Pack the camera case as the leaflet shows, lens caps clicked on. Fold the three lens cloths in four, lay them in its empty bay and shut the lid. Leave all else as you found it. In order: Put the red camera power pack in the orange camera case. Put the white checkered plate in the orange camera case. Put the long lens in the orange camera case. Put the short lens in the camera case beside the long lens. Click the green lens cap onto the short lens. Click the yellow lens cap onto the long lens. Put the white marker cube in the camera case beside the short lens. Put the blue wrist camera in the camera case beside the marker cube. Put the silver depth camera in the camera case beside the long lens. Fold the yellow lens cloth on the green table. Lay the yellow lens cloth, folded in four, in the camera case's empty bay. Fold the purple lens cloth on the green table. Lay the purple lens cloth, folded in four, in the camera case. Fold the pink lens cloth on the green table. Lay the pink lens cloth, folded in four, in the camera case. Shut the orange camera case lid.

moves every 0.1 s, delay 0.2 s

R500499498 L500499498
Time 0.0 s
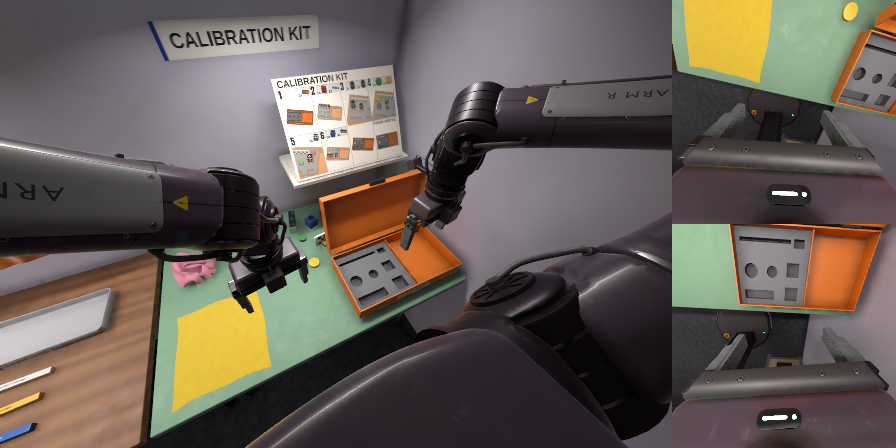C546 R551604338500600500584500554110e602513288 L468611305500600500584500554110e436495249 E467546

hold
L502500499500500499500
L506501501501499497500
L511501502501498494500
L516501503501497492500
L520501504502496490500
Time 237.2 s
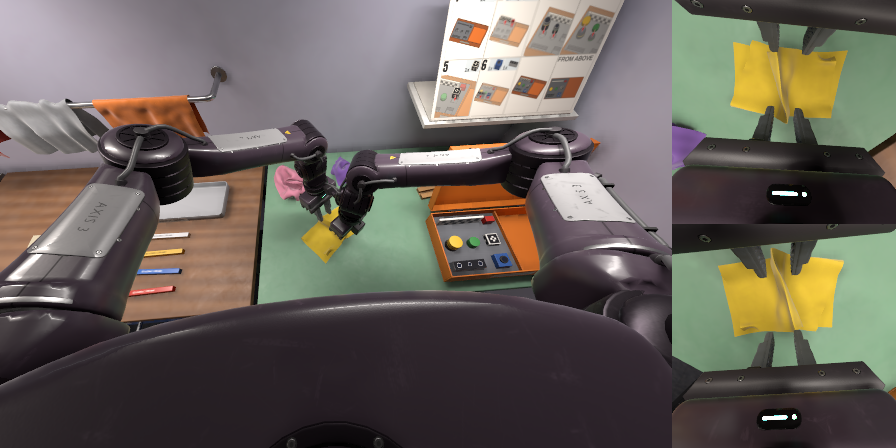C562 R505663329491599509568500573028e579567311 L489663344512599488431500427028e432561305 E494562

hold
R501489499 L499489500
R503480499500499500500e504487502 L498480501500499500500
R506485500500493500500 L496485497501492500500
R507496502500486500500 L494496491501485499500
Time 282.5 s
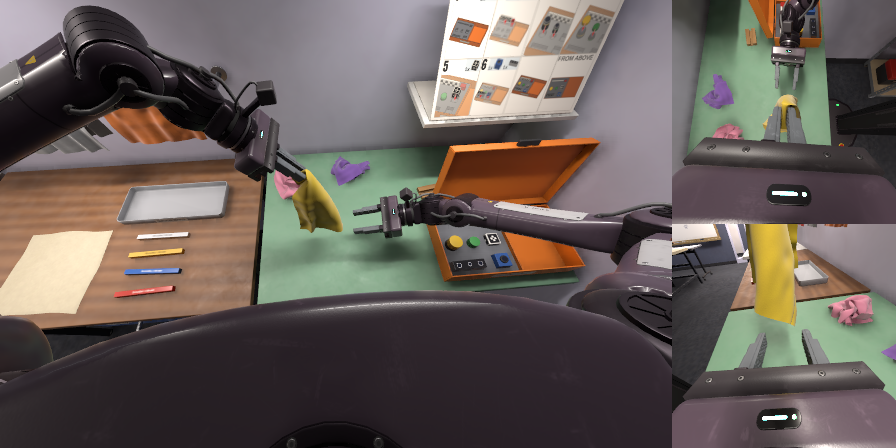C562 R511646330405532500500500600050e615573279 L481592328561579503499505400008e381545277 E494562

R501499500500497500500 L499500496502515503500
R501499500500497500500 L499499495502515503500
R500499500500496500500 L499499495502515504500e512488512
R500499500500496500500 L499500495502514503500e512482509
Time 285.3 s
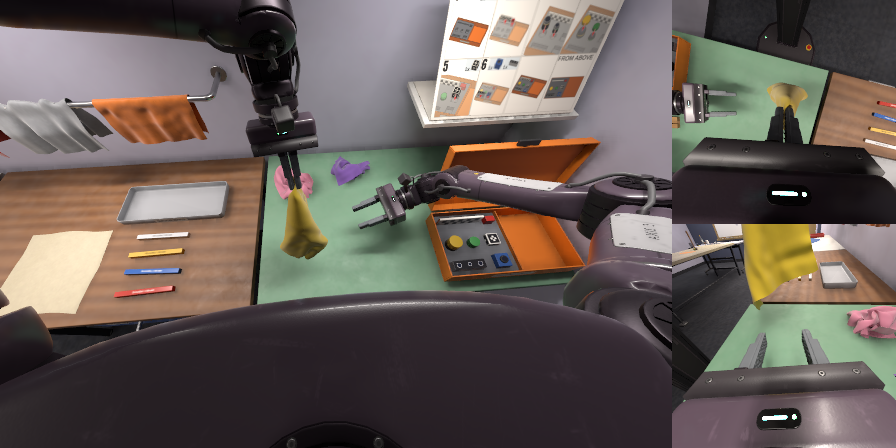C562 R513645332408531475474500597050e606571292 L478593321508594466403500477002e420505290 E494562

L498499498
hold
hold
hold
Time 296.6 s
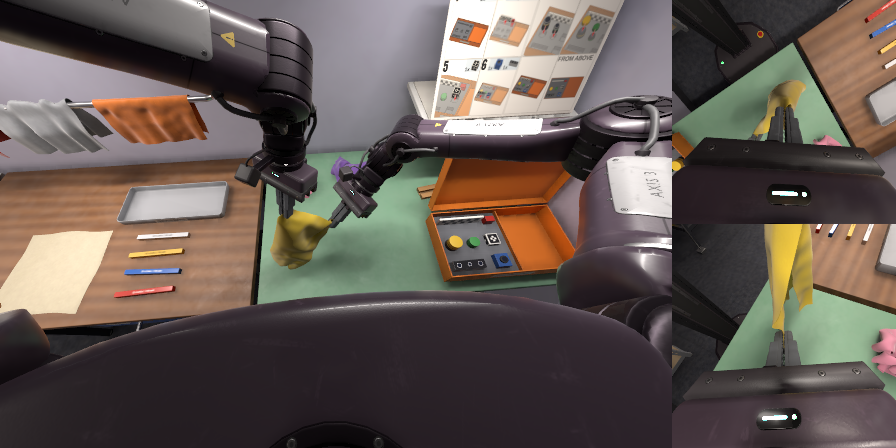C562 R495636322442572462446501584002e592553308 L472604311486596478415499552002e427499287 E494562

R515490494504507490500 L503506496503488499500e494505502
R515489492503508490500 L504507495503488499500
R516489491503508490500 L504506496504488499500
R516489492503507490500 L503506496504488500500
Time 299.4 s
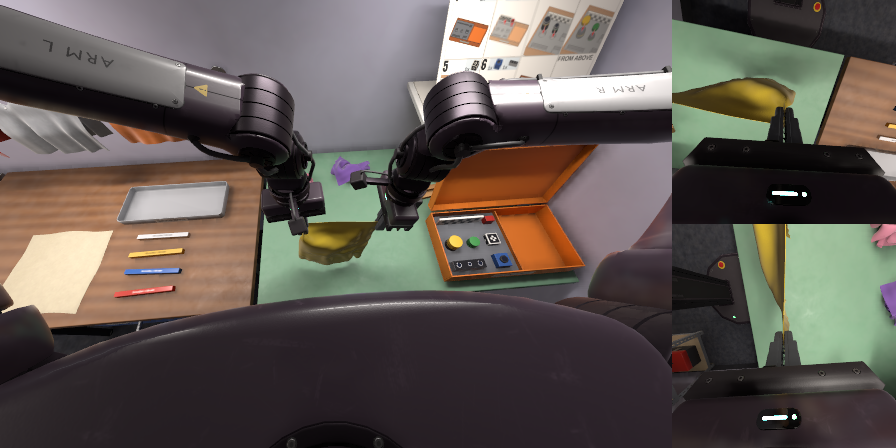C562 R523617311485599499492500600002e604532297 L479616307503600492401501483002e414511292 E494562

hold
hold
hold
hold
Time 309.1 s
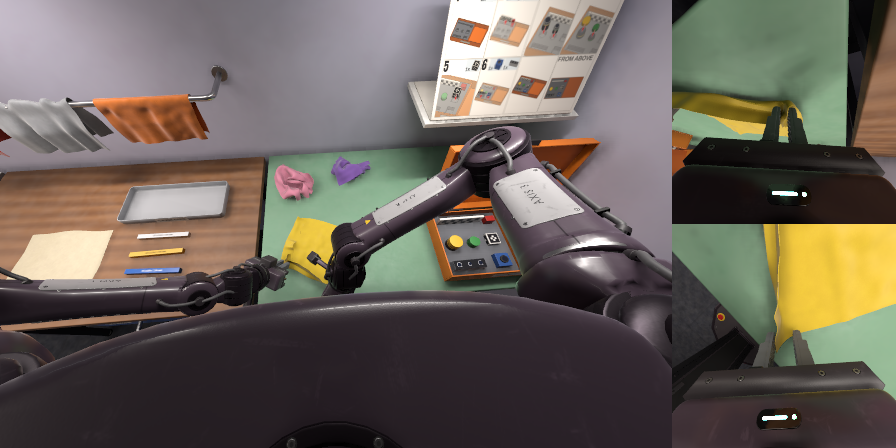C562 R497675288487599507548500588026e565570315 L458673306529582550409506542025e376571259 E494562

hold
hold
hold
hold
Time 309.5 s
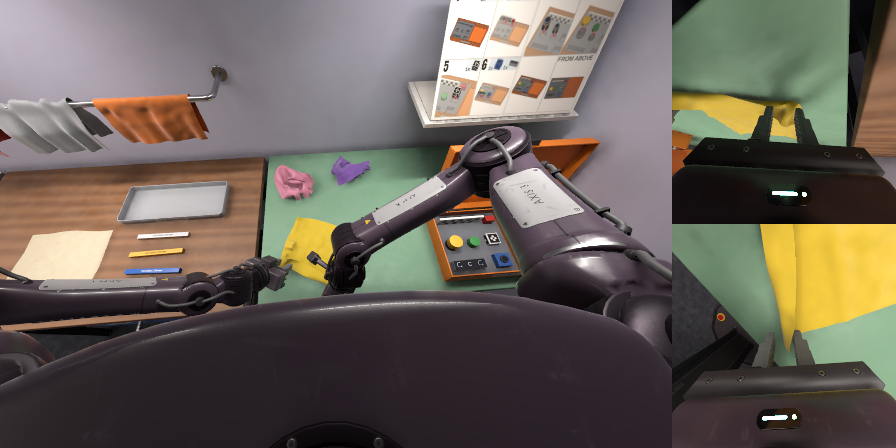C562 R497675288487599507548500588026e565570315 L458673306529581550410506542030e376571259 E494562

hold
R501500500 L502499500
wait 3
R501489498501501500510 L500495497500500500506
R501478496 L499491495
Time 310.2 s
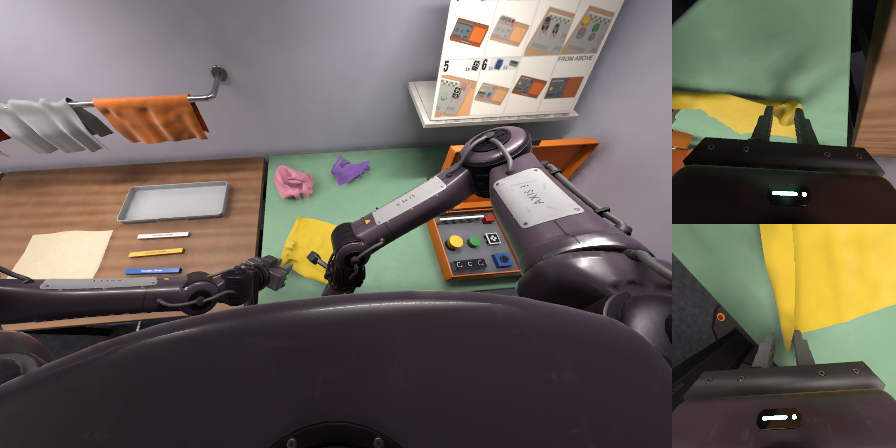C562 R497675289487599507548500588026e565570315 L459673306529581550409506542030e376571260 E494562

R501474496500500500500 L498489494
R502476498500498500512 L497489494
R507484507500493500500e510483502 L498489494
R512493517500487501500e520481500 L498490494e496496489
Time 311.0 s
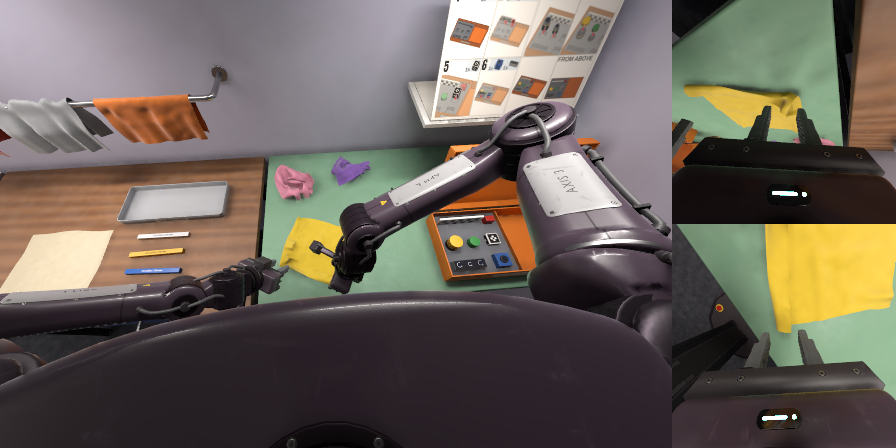C562 R501663294485599505533500594040e573559316 L457665303529582550409506542036e372567252 E494562

R515497522501483501500 L504493498499500502500
R514497523500483501500 L510496502497500503500
R515497523500483501500 L513497503495500504500
R516497523500484501500e514494494 L512497503495500504500
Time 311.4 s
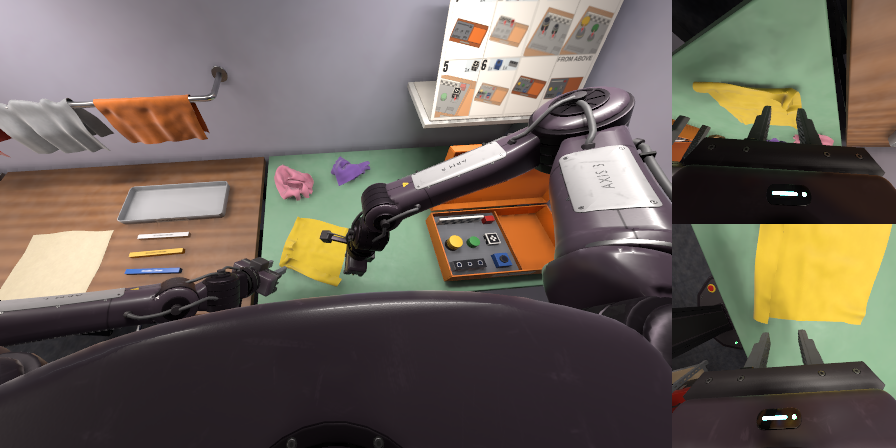C562 R508662304482598501508500600040e582553314 L456662301528582550409505542039e371565250 E494562

R516496522500484501500e514499493 L512497502496500504500
R513496520501483501500 L512497502496500504500
R504498519501483501500 L512496502495500504500
R494499519500484500500 L512497502495500504500
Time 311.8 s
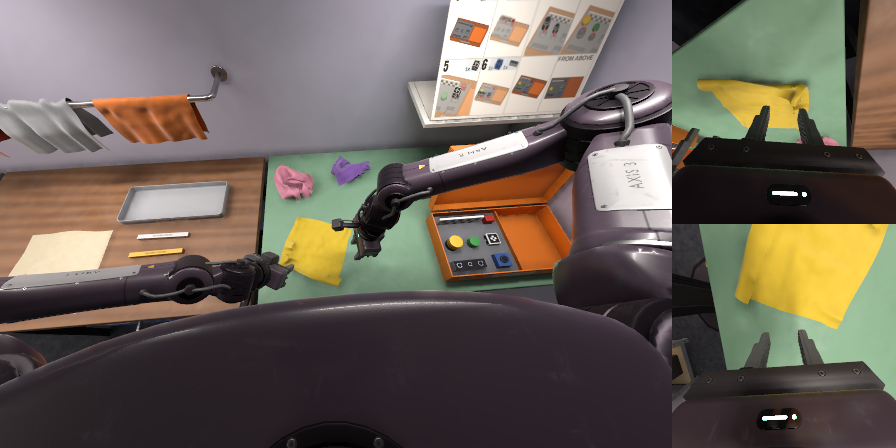C562 R514661314481598496482500598040e588550310 L461661302523587544409503542040e374567258 E494562

R489499519500484500500 L512497503496500504500
R489498518500484500500 L511497503496500504500
R490498517500484500500 L511498503495500503500
R490498518501484500500 L512499502495500503500
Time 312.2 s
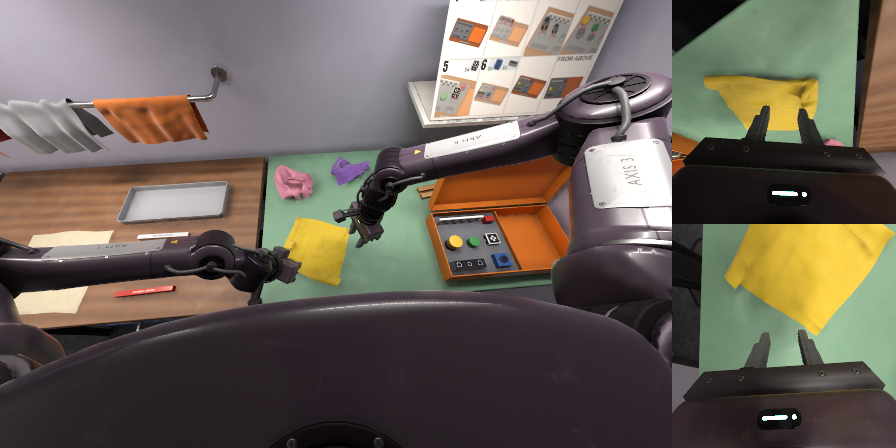C562 R513660323482598492458500591040e584549312 L467659304518591538409500542040e380570269 E494562

R489499518501484500500 L512500502495500503500
R489498518500484500500 L513500502495500502500
R490498518500484500500e473496506 L512500502495500502500
R490498518500484500500 L512500502495500502500
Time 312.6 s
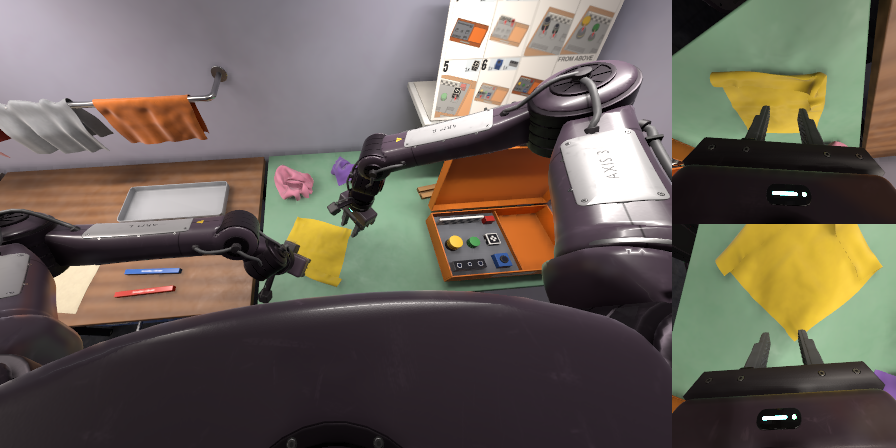C562 R508660331484598488437500578040e575547316 L472659305514594531409499542040e388573279 E494562

R490499518500484500500 L512500502495500502500
R490498518501484500500e476506504 L513500502496500503500
R490498518501484500500e475508502 L513500503496500503500
R491499516500485500500e473507502 L512500502496500502500
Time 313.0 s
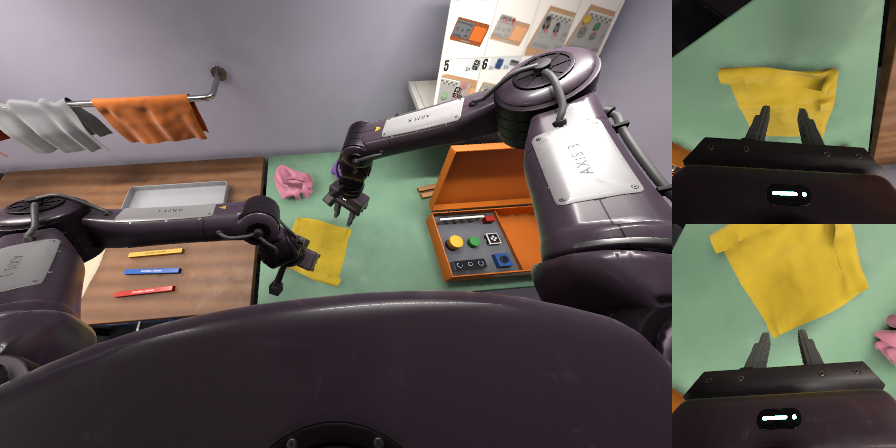C562 R503659340488598484420500560040e563545318 L477659307511596524409500542040e397574286 E494562

R494499510500491500500e481505502 L507499500497500501500
L502499499
hold
hold
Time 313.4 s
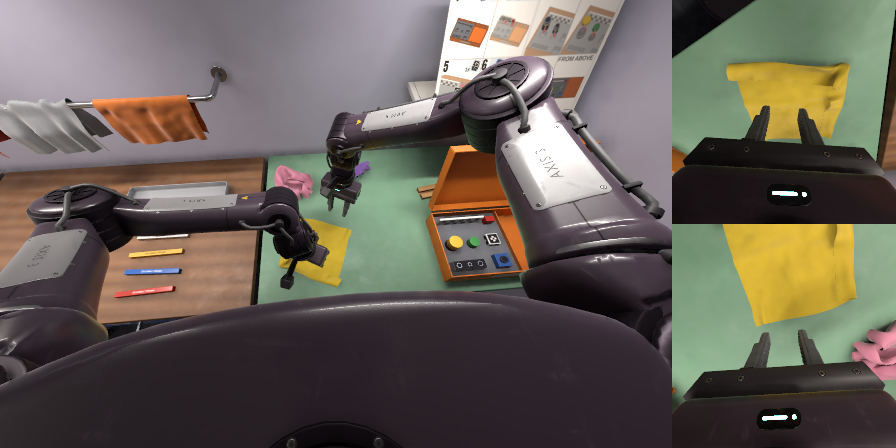C562 R500659346492598482409500542040e554548318 L481660308508598519409500542040e404575291 E494562

R502503496501500500492 L496497498497494500504e500491504
R504506494501499500500 L491495497494487500500e499485506
R504507493 L489494497492484500500e497484505
R504507493501499499500 L489494496492484500500e496484504
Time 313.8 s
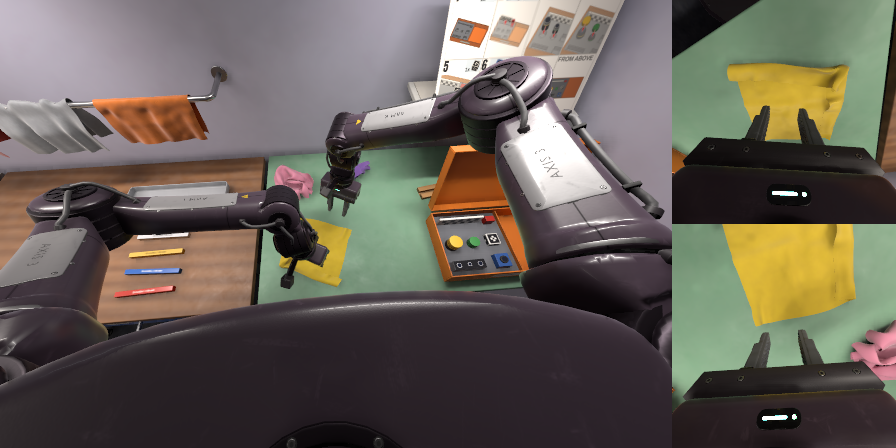C562 R500660346492598483409500542040e555548319 L481659308508598517408500539040e404574292 E494562

R504507493501499499500 L488494496492485500500e496483503
R504506493501499500500 L489493496492485499500e495482502
R504507493501499500500 L489493497493484500500e495485501
R504507493501499500500 L490494497493485500500e495487500
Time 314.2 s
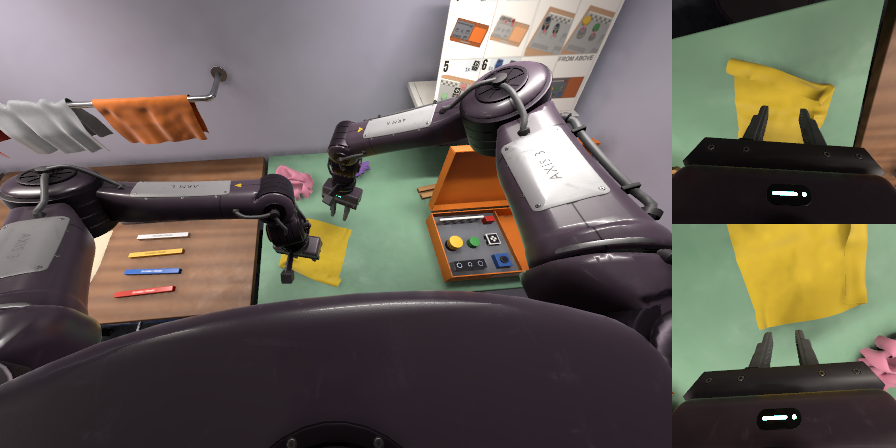C562 R501663343493598483408500540032e556550318 L476657306505600507401504515044e402567293 E494562

R504507493501498500500 L490494496492485500500e493490498
R504507493e502509499 L490493496492485499500e491496495
R504507493501499499500e503511499 L490493496492485499500e491497494
R504507493e503510499 L490494496492484500500e493493496
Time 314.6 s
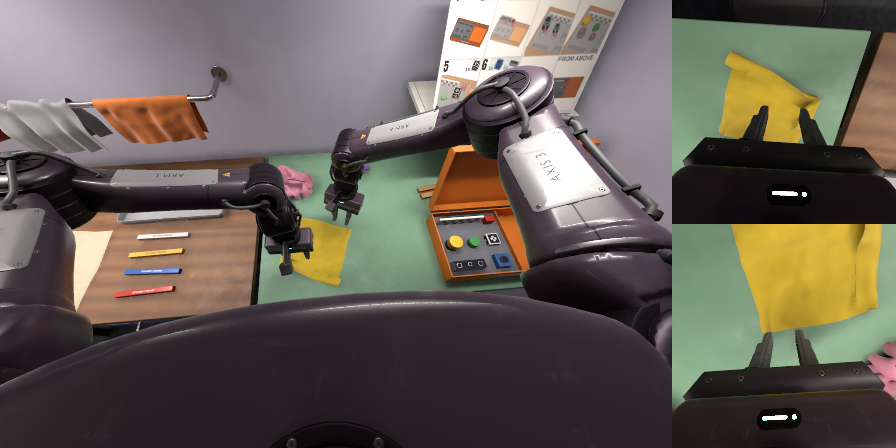C562 R503666341493599485408499538032e557551318 L471654305505600496401505491044e400561293 E494562

R503506493501499500500 L490494497493484500500e494490497
R504507494501498500500 L490494497493485500500e493491496
R504507494 L491493497492485499500e492491495
R504506493501499500500 L491494497493486499500e494491496
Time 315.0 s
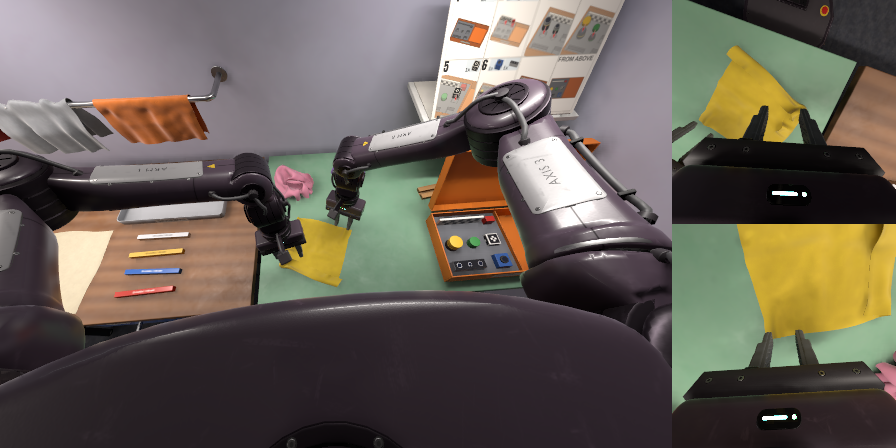C562 R504670338494599486407500537032e560555318 L466652304508599487406504467044e396558290 E494562

R503503495 L495496498496491500500e498494499
R501501498 L499498498
hold
hold
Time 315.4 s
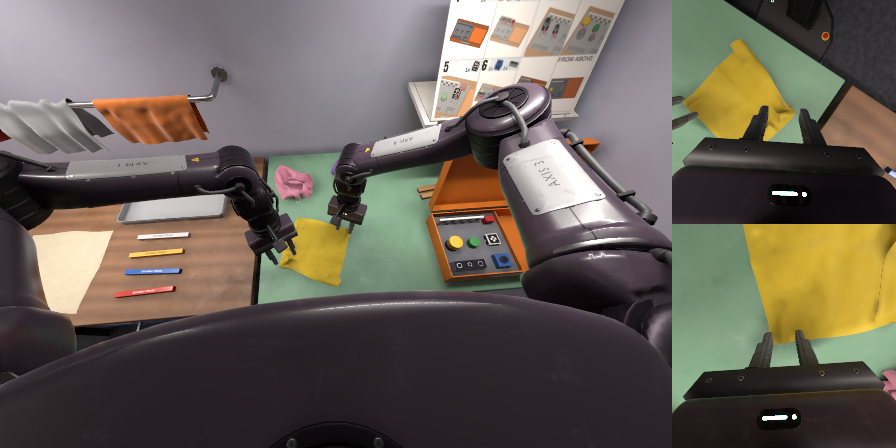C562 R506672336494599487406499535032e561556318 L463649303513597479414500449044e393554288 E494562

R500503499500500500497
R500507498499500499497
R500506498
hold
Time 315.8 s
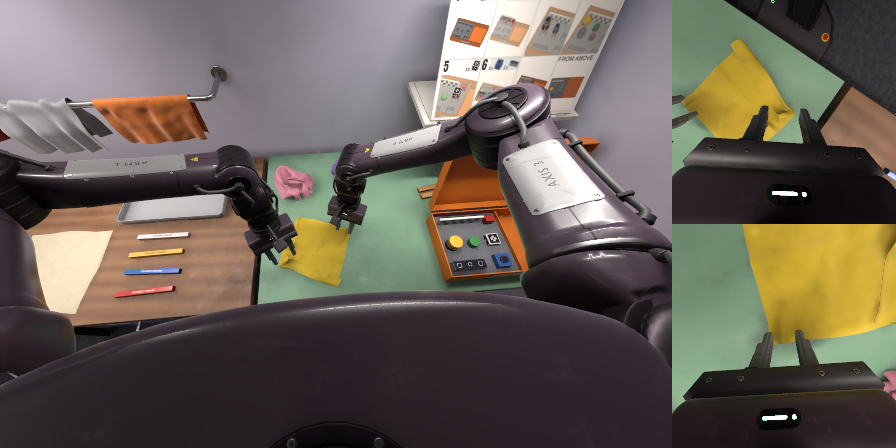C562 R505673336494599487406500535032e560556318 L463649303513597479414500449044e392554288 E494562

hold
hold
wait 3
R501501499
R501502499
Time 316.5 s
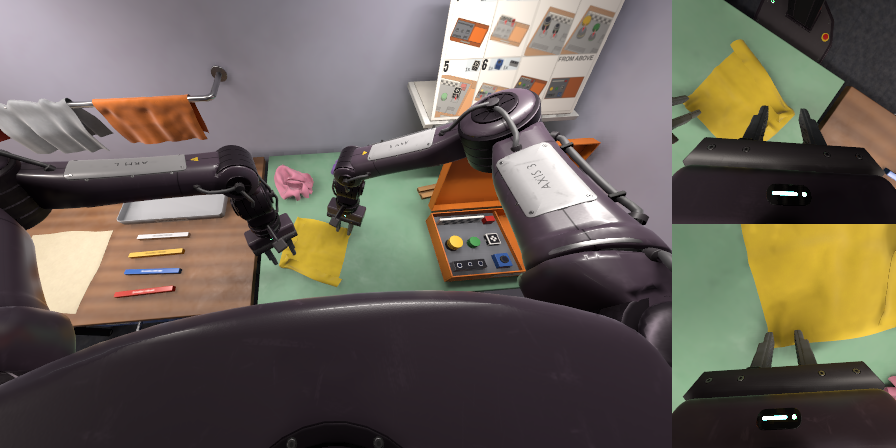C562 R505675336495599486406501535029e559557318 L463649303513597479414500449044e393554288 E494562

R501502499
R500502499
R500503499
R501502499
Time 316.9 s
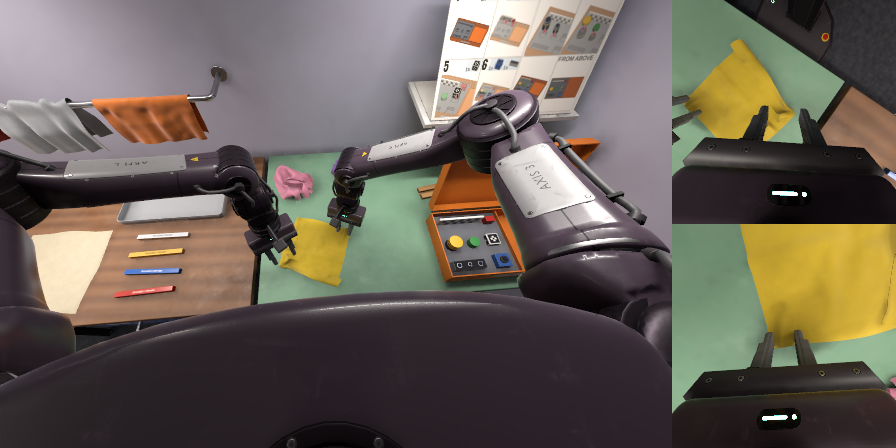C562 R505676336495599486406501535029e559558318 L463649303513597479414500449044e393554288 E494562

R501502499
R501502499500500500490
R501503499
hold
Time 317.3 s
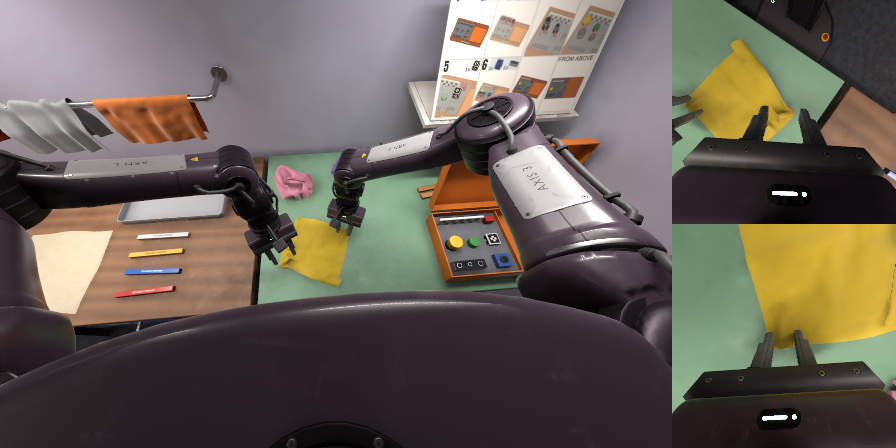C562 R505677336495599486406501535029e558559318 L463649303513597479414500449044e393554288 E494562

R501502499500500500500
R502502498500500500503
hold
R502502498500500500494
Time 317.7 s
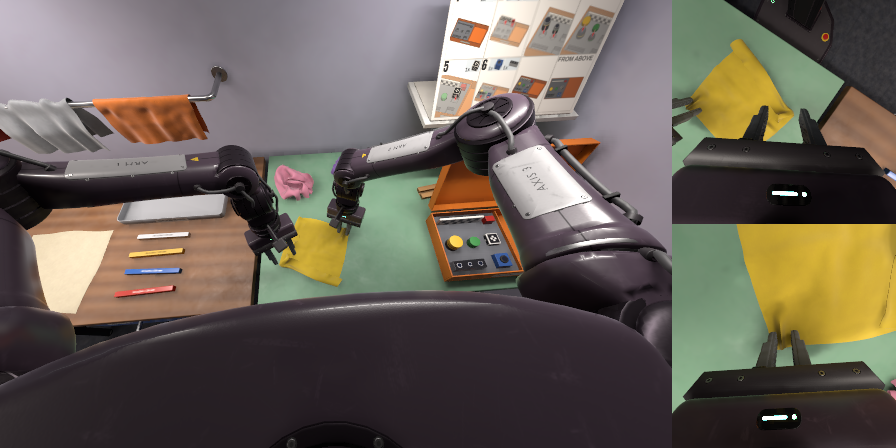C562 R505677336495599486406500535019e558559318 L463649303513597479414500449044e393554289 E494562

hold
R501502499500500500490
R501502499500500499490
hold
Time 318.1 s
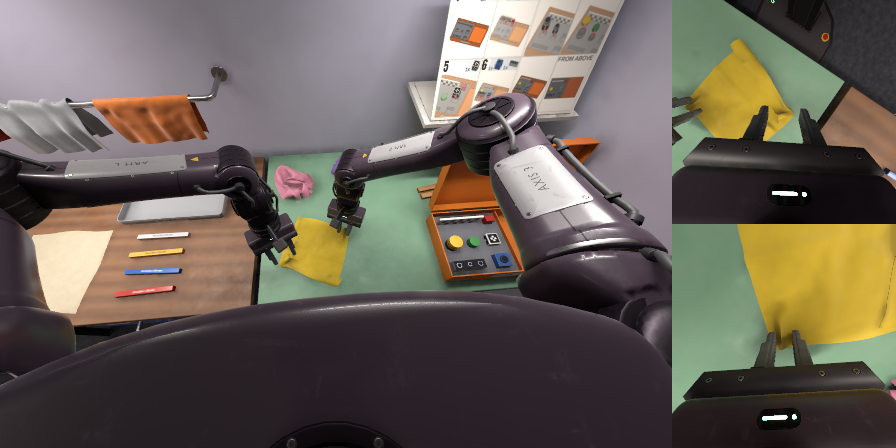C562 R505677336495599486406500535022e559559318 L463649303513597479414500449044e393554289 E494562

R502503498
R502502498500500500496
hold
R501502498499500500496
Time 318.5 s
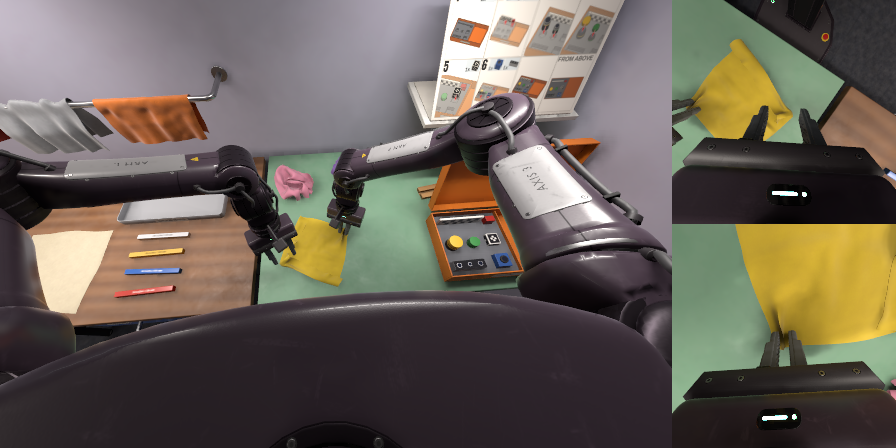C562 R505677336495599486406500535012e559559318 L463649303513597479414500449044e393554289 E494562

hold
R502503498500500500504
R502502498
R502502498500500500490
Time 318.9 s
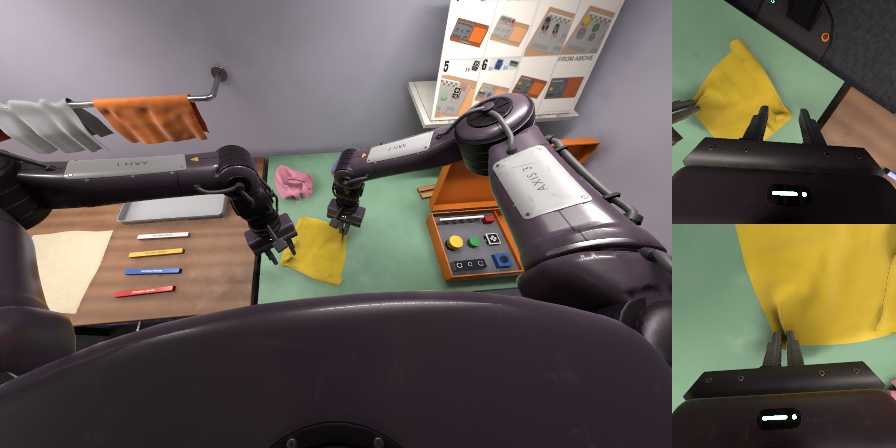C562 R505677336495599486406500535007e559559318 L463649303513597479414500449044e393554289 E494562

hold
hold
hold
hold
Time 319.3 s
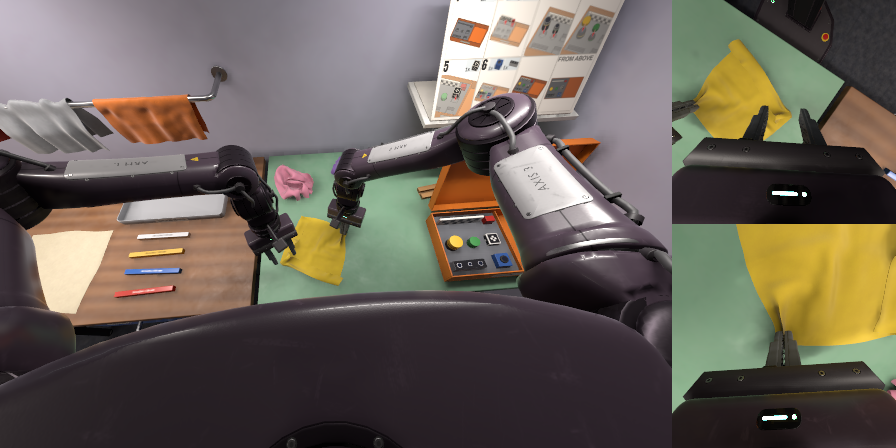C562 R505677336495599486406500535002e559559318 L463649303513597479414500449044e393554289 E494562

hold
R501491496500502500500 L498498500497495497500
R500479494501504499500 L495497501494491494500
R500472494501504499500 L494496501493489492500
R500471493501504499500 L493496501493489492500
R500472494501505499500 L494497501493489492500
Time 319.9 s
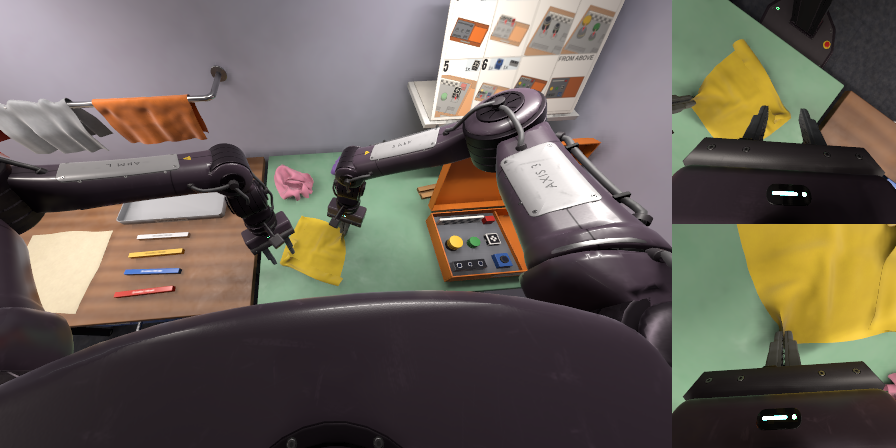C562 R505673335495599487407500538002e561556318 L462649303518595476417502444044e390555286 E494562

R500473494501505499500 L495497501493489492500
R501473494501504500500 L494496501492489492500
R501472494501504500500 L494496502493489493500
R501472494501505499500e506482499 L494496502493489493500
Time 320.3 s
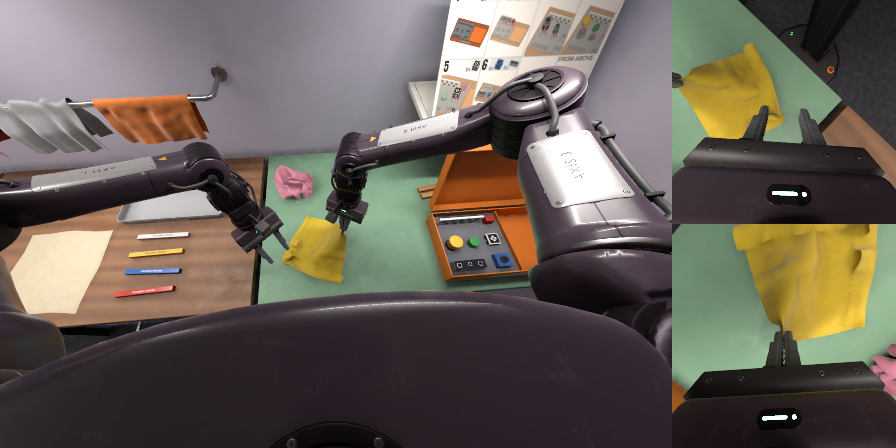C562 R505660333495599489410501544002e566550318 L459647304534589470429504430044e384556279 E494562

R500472494501505499500 L495496502493489492500
R500473494501504499500 L495496502493489492500
R501474494500504499500 L494497502493490492500
R500472494501505499500 L494496503493489492500
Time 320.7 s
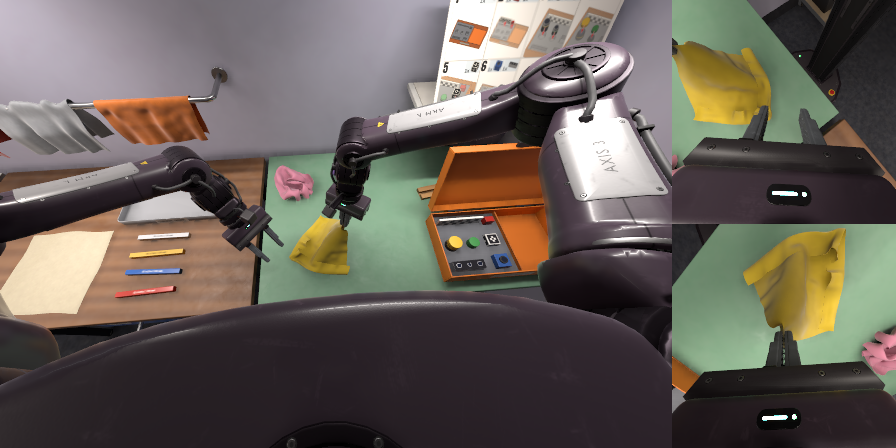C562 R505649331495600492414500550002e570543317 L456646306550581468442503419044e380558274 E494562

R501472494501505500500 L496496503493489492500
R502472493501504500500 L503497503495490491500
R503472493501505499500 L510498503497490489500
R503472493501505498500 L513498503498490488500
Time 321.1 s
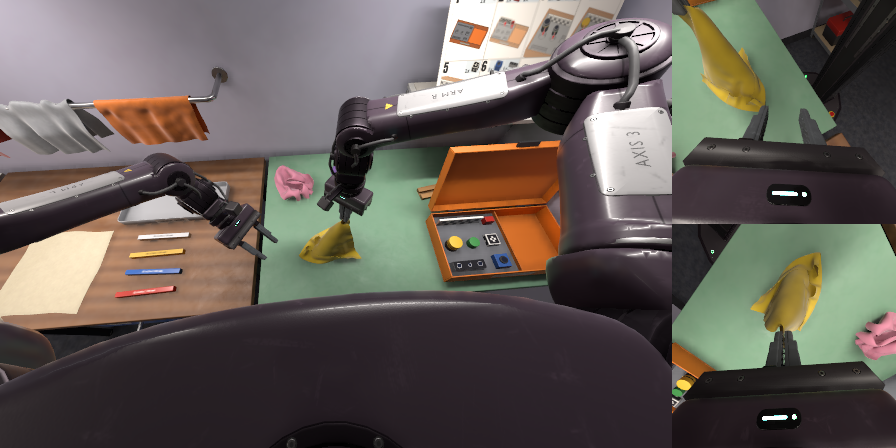C562 R505637328496600493417500556002e573537315 L453645307564570469456500410044e378560269 E494562

R502471492501504499500e502484495 L513498503499490488500
R503471492501504499500e502480493 L513499503498491488500
R504471493501505499500e501474491 L513498504498491488500
R504472494500505499500e500473491 L513498504498490488500
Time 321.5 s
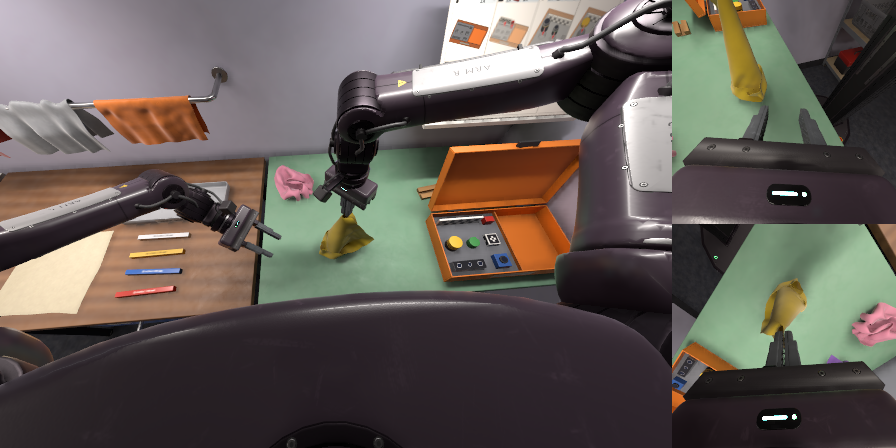C562 R505624325497600496421500562002e576530313 L458644309579557477470503405044e376564264 E494562

R503472493500505499500e499474490 L513498504498490488500
R503472492501505499500e500477489 L512498504498490488500
R503471493501505499500e500477488 L512498504498490488500
R503471493501504499500e500476487 L512498504499490488500
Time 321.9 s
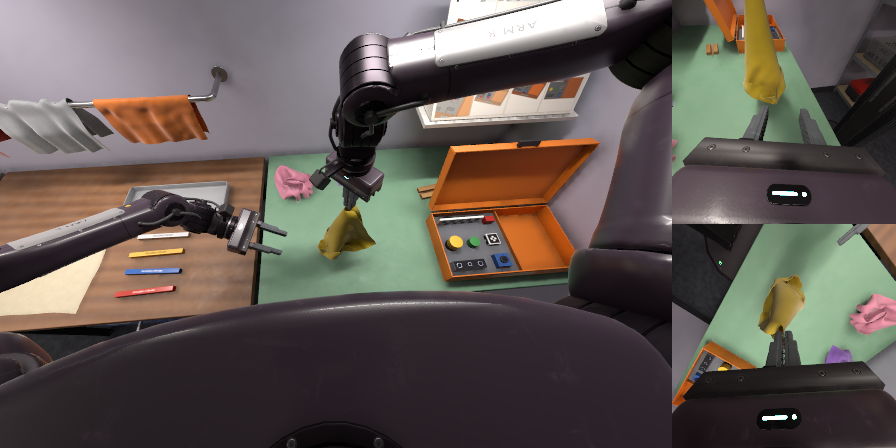C562 R507612323498600497426501567002e577519309 L463643312591540487485503401044e375569259 E494562

R503471493501504499500e500478487 L512498505499490488500
R504472492501505499500e500477484 L512498504498490488500
R504474493501505499500e500479484 L511498504498491489500
R502484495 L506499502499494493500
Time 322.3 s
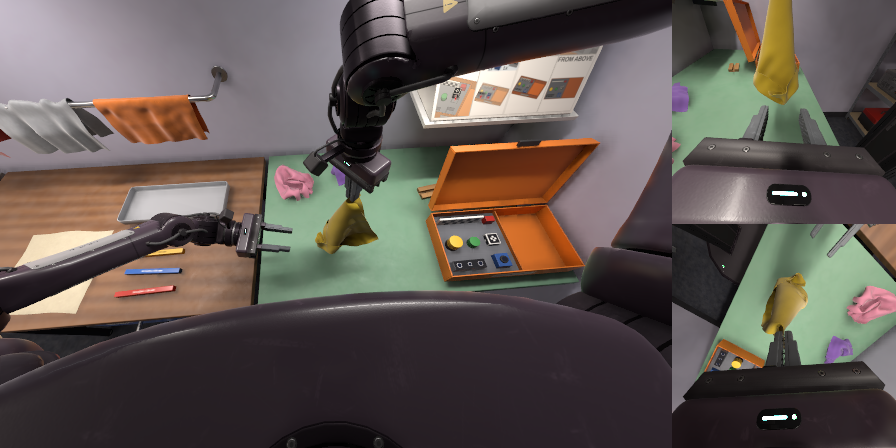C562 R507599320499600499431500572002e578508303 L468643314597523500500502400044e376575255 E494562

R501494498
hold
hold
L502499499
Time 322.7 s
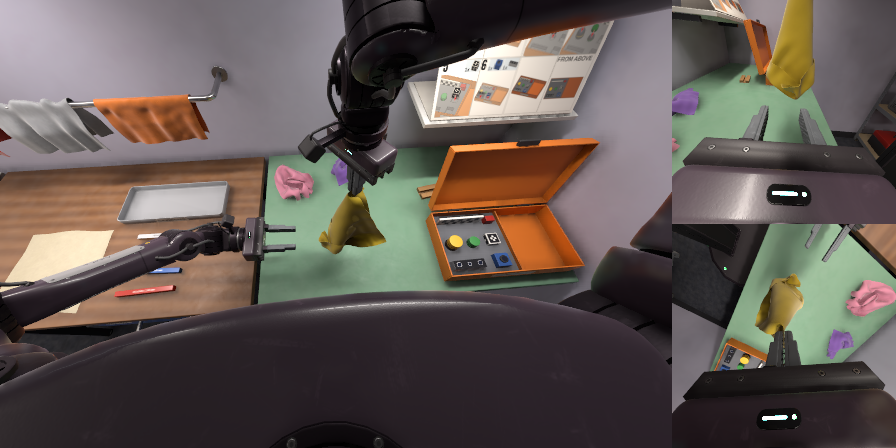C562 R508592319500600500434500575002e578502299 L471642315599512509509500400044e377579252 E494562

hold
hold
R502499498
hold
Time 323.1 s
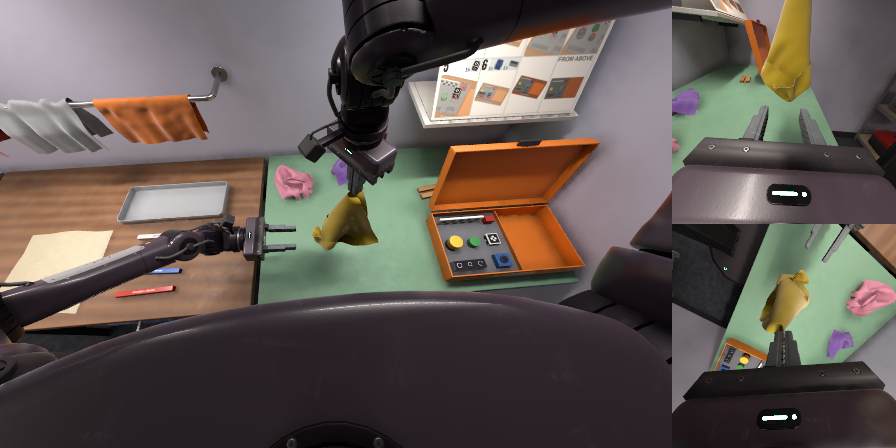C562 R508592319500600500434500575002e578502298 L471642315599512509509500400044e377579252 E494562

hold
R501500499
hold
hold
